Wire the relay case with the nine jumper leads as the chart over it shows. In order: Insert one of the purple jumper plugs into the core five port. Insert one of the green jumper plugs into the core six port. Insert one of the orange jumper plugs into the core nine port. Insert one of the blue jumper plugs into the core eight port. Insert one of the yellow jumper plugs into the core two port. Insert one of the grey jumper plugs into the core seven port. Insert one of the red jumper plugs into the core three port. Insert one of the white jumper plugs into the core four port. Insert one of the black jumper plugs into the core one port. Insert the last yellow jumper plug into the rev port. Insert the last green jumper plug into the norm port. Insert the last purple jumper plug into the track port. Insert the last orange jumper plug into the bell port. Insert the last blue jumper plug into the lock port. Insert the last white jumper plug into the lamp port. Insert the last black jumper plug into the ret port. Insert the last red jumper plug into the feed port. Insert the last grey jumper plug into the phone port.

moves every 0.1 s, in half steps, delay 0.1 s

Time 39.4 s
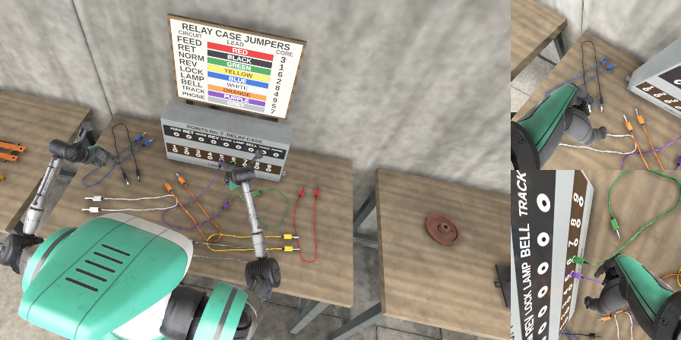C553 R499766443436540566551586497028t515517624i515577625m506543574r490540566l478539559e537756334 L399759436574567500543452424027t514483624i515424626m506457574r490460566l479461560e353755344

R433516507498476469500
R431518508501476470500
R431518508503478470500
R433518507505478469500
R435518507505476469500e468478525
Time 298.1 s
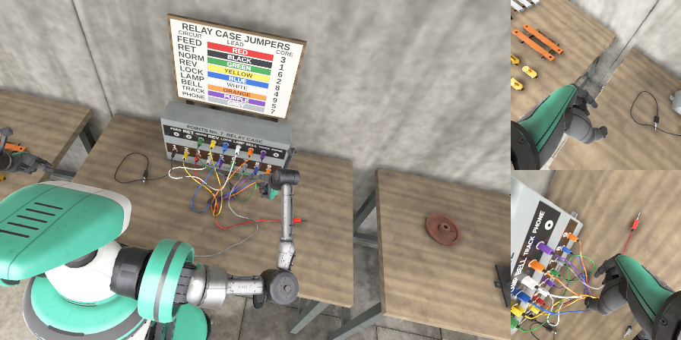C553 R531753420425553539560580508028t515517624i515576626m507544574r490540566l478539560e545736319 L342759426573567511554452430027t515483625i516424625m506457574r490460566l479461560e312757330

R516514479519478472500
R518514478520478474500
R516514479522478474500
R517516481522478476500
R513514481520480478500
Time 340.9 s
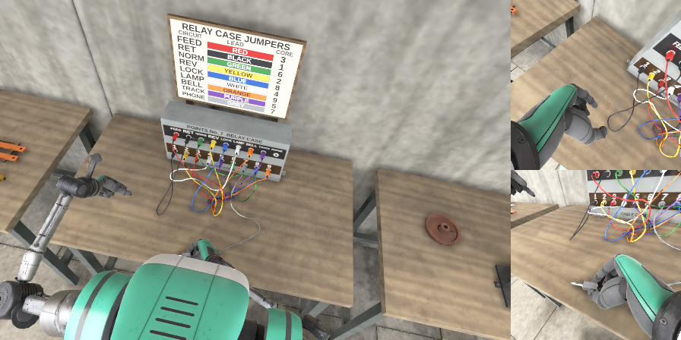C553 R472798364436577503504500600002t515534624i516558625m507544570r490540562l479539556e575772294 L414760406574567510553452431027t515482624i515424625m506457574r490460566l478461559e370743306

Rm500500497r500500497l500500498
hold
Rm500500497r500501498l500501498
hold
R498500500
Rm500500497r499501499l500501499
hold
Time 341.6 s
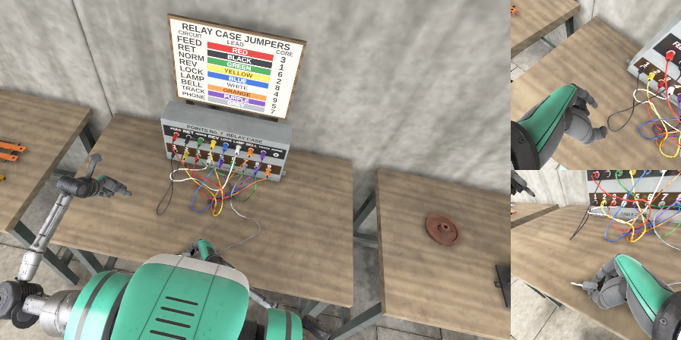C553 R472798364436577503504500600002t515534624i516558625m507545565r491540558l479540552e575772294 L414760406574567510553452431027t515482624i515424625m506457574r490460566l478461559e370743306

hold
R502470500498502500500r500501499l500501499
R508444499496506501500
R520444496490516502500
R533468494482524501500r500502499
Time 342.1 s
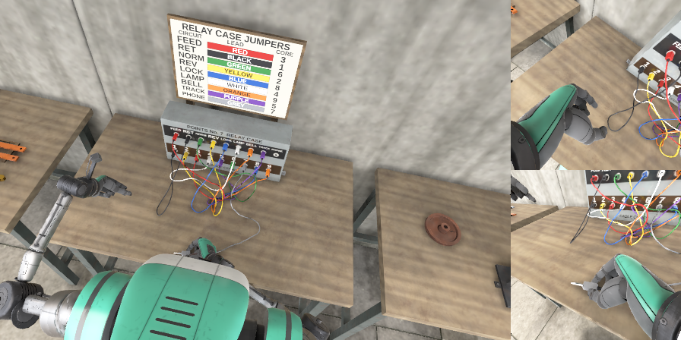C553 R473791364436577503507502600002t515534624i516558625m507545562r490542556l478542551e575772294 L414760407574567510553452431027t515482624i515424625m506457574r490460566l478461559e370743306

R543482500478530502500
R547484512476532502500e501500504
R547480524476532504500
R549478534476532504500
R550474541479532506500
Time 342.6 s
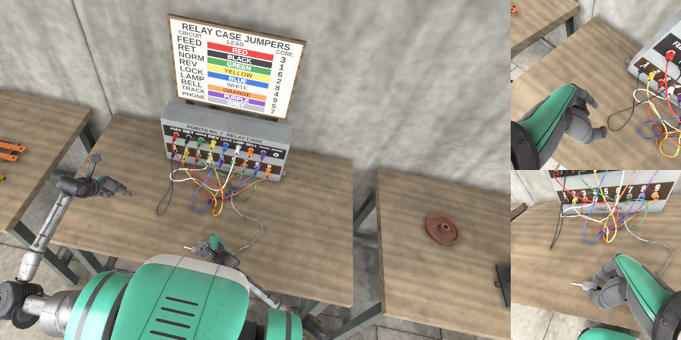C553 R483786366435576505530519593002t515534624i516558625m507545562r490543556l478542550e575772294 L414760406574567510553452431027t515482624i515424625m506457574r490460566l478461559e370743306

R551472545479532508500
R552470549479532510500
R552468551479532510500
R553468553479534510500
R551468554480534512500e490488534
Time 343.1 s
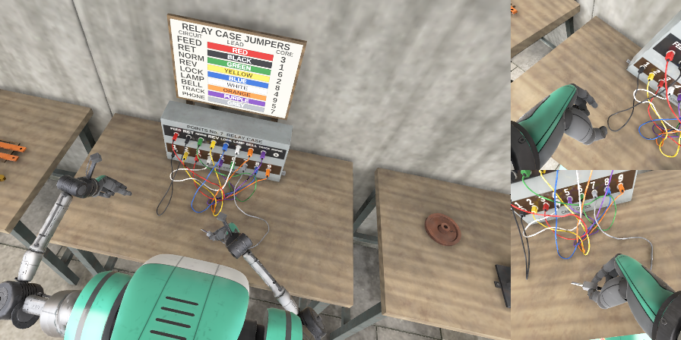C553 R496779378432572510552539576002t515534624i516558625m507545562r490543556l478542550e572771300 L414760406574567510553452431027t515482624i515424625m506457574r490460566l478461559e370743306

R550468552482532513500
R552468551484532513500
R552468549484532515500
R552468549485532517500
R552468551487532517500
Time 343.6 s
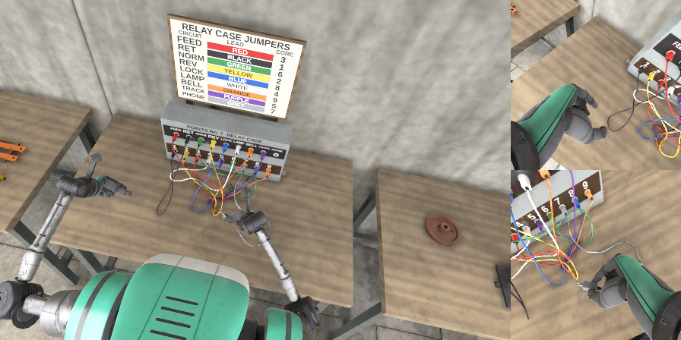C553 R511770393427565521565558548002t515534624i516558625m507545562r490543556l478542550e569768309 L414760406574567510553452431027t515482624i515424625m506457574r490460566l478461559e370743306

R550470552487534517500
R552470549487534517500
R550468548489534518500
R550468548491532520500
R550470548491532520500e499476527
